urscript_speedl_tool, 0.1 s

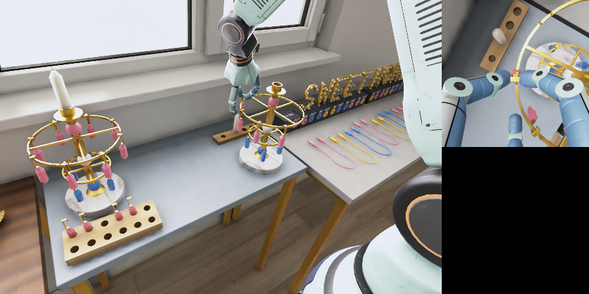R 94 351 705, 18 90 40, 55 24 -80, 41, tips 0 -14 147, 11 6 146, -51 30 147. Base. Camera 574, 4 62 78, 100 -7 0

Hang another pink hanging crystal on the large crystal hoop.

speedl(in_tool([-0.011, 0.012, 0.030, 0.00, 0.00, 0.00]), a=5)
rq_move(188)
set_thumb([0.000, 0.000, 0.000])
set_index([0.000, 0.000, 0.000])
set_middle([0.000, 0.000, 0.000])
set_base([0.000, 0.000, 0.00])
